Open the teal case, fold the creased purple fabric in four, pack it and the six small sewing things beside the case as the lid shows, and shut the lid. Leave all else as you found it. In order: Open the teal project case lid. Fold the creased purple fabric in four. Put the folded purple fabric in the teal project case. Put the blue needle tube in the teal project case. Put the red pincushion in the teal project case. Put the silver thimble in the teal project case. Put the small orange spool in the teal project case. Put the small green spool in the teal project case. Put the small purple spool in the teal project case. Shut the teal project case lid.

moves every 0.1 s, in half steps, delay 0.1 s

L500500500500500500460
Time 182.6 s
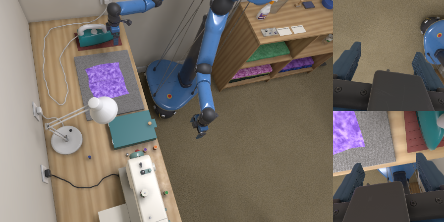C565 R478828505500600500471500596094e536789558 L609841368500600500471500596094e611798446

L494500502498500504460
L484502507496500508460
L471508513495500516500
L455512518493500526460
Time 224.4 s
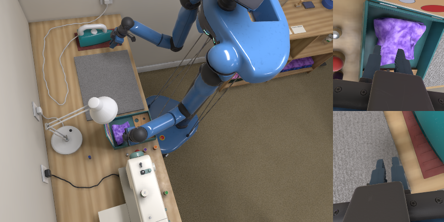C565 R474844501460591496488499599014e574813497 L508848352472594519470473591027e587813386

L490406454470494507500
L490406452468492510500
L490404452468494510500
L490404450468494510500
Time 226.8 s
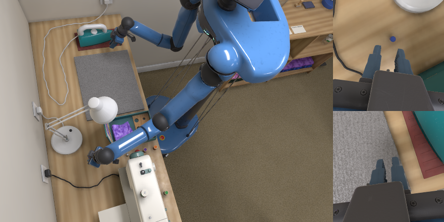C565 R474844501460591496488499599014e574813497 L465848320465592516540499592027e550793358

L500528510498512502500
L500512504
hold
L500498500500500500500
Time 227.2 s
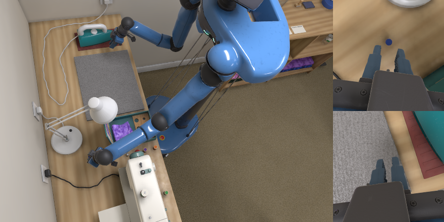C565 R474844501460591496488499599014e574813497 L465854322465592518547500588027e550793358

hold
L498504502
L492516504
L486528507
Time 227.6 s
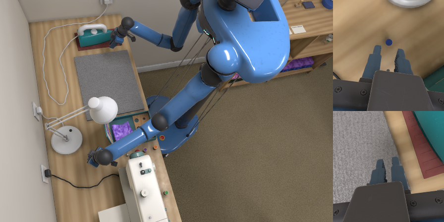C565 R474844501460591496488499599014e574813497 L465855322466592518547500588027e549793358

L482536509500502500500
L482538509
L488532507500500500500
L492522504
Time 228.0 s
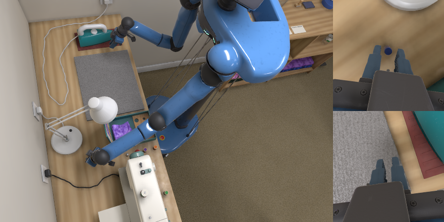C565 R474844501460591496488499599014e574813497 L461863324466592519547500588027e545789357

hold
hold
hold
hold
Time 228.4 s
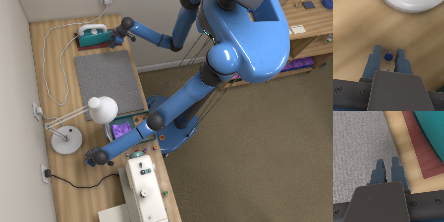C565 R474844501460591496488499599014e574813497 L460865324466592519547500588027e544789357

L500500500500500500472
hold
hold
hold
hold
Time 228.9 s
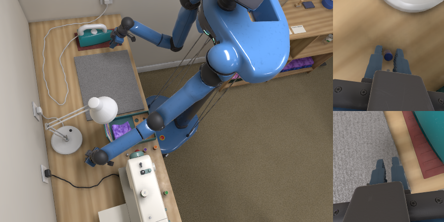C565 R474844501460591496488499599014e574813497 L460865324466592519547500588013e544789357

hold
hold
hold
L502482500
L502462500
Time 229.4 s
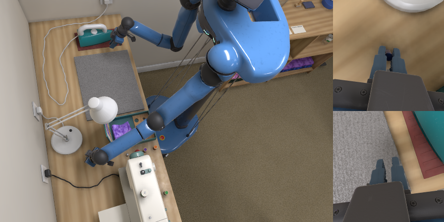C565 R474844501460591496488499599014e574813497 L461863324466592519547500588012e545789357

L504442498
L508428496502498500500
L513416487502488498500
L519408481504478494500
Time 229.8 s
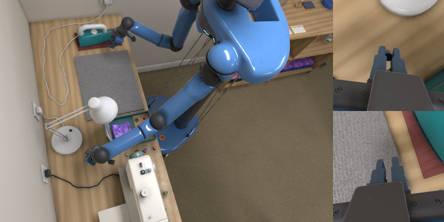C565 R474844501460591496488499599014e574813497 L462848323465592517544499590012e548792359

L523404477504472492500
L525400473504470492500
L527400473506470492500
L531402476506468494500
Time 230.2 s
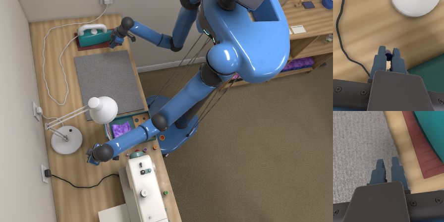C565 R474844501460591496488499599014e574813497 L468826317467594513523495597012e548792357

L543412488504470498500
L558426501502472502500
L573448518497480514500
L582468534493488526500
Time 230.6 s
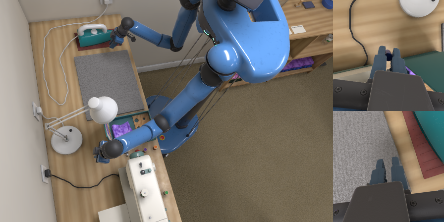C565 R474844501460591496488499599014e574813497 L480810317462592506503495600012e555797358

L584490548493492530500
L583504554493494528500
L577516562495492520500
L570528571497492510500
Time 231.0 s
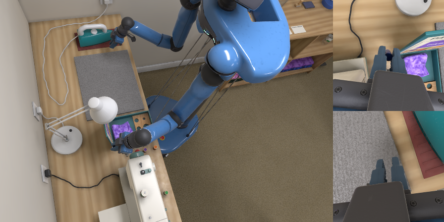C565 R474844501460591496488499599014e574813497 L498810329444583498497501600012e577810374

L560542575500490500500
L552550578504490492500
L550552578503490490500
L548554578502488492500
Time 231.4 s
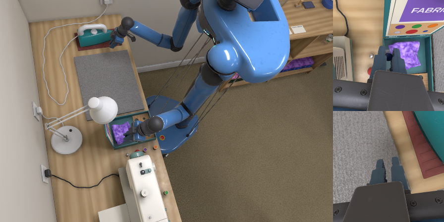C565 R474844501460591496488499599014e574813497 L510820346447585494489500599012e594813391

L546556578502488492500
L546554580504490492500
L548554580504490492500
L546554580504490492500
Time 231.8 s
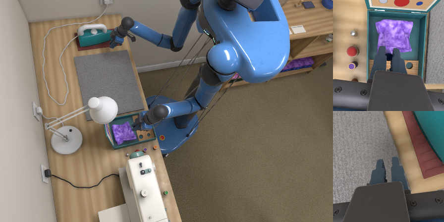C565 R474844501460591496488499599014e574813497 L521832364453588491480500598012e615811401

L546556580504490492500
L546556578503490490500
L544552576504490492500
L539552568502490492500
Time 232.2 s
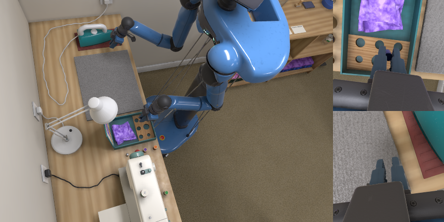C565 R474844501460591496488499599014e574813497 L531845381460591489472500596012e632805396

L528552547502494494500
L515552525
L504546510502498500500
L500536504
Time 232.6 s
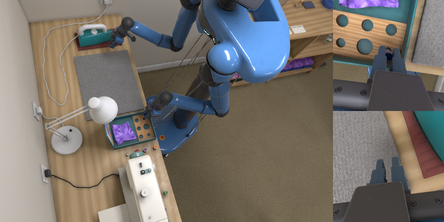C565 R474844501460591496488499599014e574813497 L535856388463592488469500595012e636804389

L500518502
L500504500
hold
hold
L500500500
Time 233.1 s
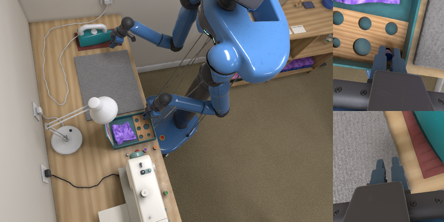C565 R474844501460591496488499599014e574813497 L535858388463592488469500595012e636804389

L498504500
L498508500
L498508500
L500508500
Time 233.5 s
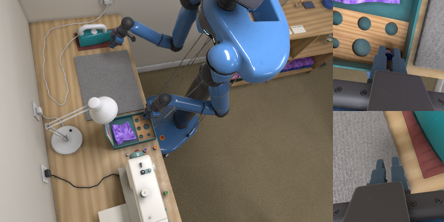C565 R474844501460591496488499599014e574813497 L534860388463592488469500595012e636804389

L500510500
L500510500
L500510500
L500510500
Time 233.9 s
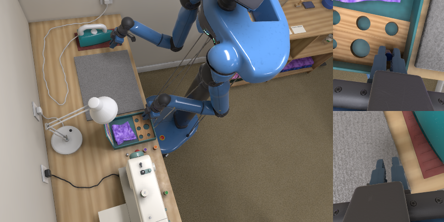C565 R474844501460591496488499599014e574813497 L534862388463592488469500595012e636804389

L500510500
L500508500
L500504500
L500500500
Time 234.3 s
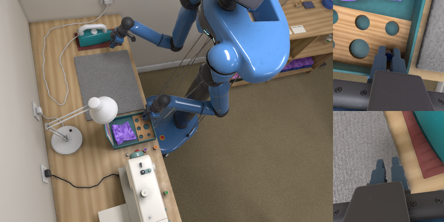C565 R474844501460591496488499599014e574813497 L534863388463592488469500595012e636804389

hold
hold
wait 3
L500500498500500500510
L500500498500500500508
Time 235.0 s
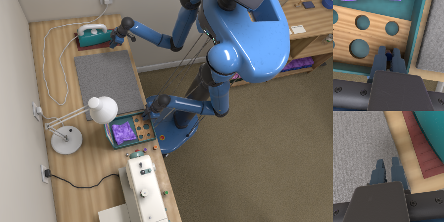C565 R474844501460591496488499599014e574813497 L534863388463592488469500595012e636804389

L500500500
hold
hold
hold
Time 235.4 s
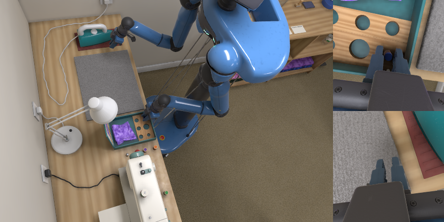C565 R474844501460591496488499599014e574813497 L534863388463592488469500595020e636804389

L500496500
L502484500
L502468498
L496456494502498496500
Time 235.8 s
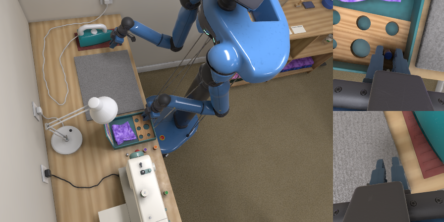C565 R474844501460591496488499599014e574813497 L534860388463592488469500595020e636804389

L479456483502496494500
L446476465503492490500
L419496450505490486500
L407504443505490484500
